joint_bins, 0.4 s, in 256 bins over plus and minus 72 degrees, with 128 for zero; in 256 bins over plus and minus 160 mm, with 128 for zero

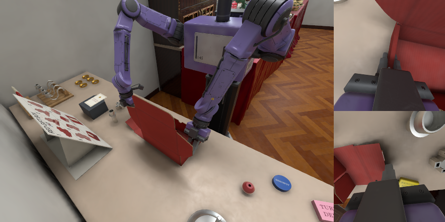R joints 131 26 12 104 -33 -41 39, 484 -277 818, 0 5 -100, -5 -100 -5, 0. L joints 129 -3 20 117 36 32 -45, 506 117 808, 55 -1 -84, -2 -100 -1, 14. Torso joints 716. Base. Camera 835 313 1393, -55 -51 -67, -62 78 -9

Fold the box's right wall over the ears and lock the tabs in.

131 137 132 129 134 124 122 1 128 128 128 128 128 128 128 34 128 128 128 128
